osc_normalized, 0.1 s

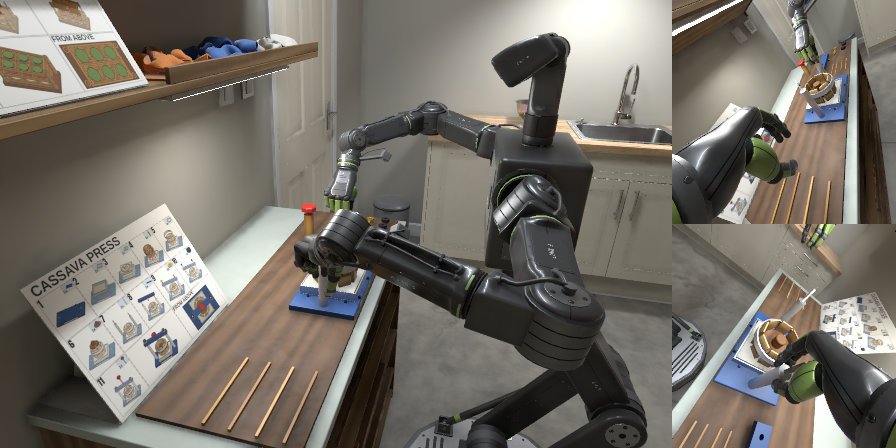R 463 -106 171, -1 0 -100, 7 100 -1, 17, tips 16 29 124, 25 59 126, 7 62 126, -10 40 58, -21 40 52. L 391 333 239, 15 -22 -97, -56 79 -26, 35, tips 15 -22 124, 24 -72 125, 6 -72 125, -10 -40 66, -21 -39 60. Base. Camera 162 1078 699, 25 -88 -40, -96 -27 0

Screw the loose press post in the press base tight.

[-0.006, 0.002, 0.000, 0.002, -0.001, -0.203, 0.96, 0.000, 0.000, 0.000, 0.000, 0.000, 0.000, 0.000, 0.000, 0.000, 0.000, 0.000, 0.000, 0.000, 0.000, 0.000, 0.000, 0.000, 0.000, 0.000, 0.000, 0.000, 0.26, 0.000, 0.000, 0.000, 0.000, 0.000, 0.000, 0.000, 0.000, 0.000, 0.000, 0.000, 0.000, 0.000, 0.000, 0.000, 0.000, 0.000, 0.000]
